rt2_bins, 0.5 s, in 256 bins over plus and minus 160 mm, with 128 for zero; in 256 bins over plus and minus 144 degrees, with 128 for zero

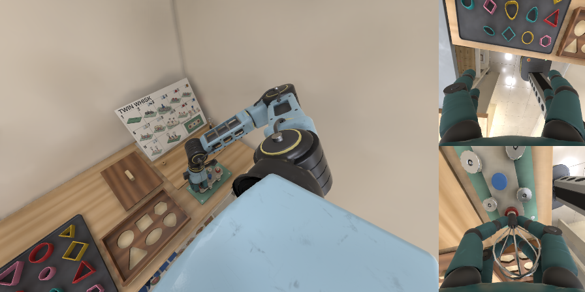R 334 -247 72, 3 12 -99, -92 40 2, 8, tips 18 -11 129, 19 13 130, -19 7 130, -19 -4 131. L 327 365 288, 0 0 -100, 0 -100 0, 112, tips 19 66 131, 19 -66 131, -19 -66 131, -19 66 131. Base. Head -56 51. Camera 93 -61 689, 35 -53 -77, -83 -56 0

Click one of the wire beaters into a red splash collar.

0 128 128 128 128 128 128 255 128 126 129 128 132 130 128 132 131 128 124 131 128 128 128 128 128 128 0 128 128 128 128 128 128 128 128 128 128 128 128 128 128 128 128 128
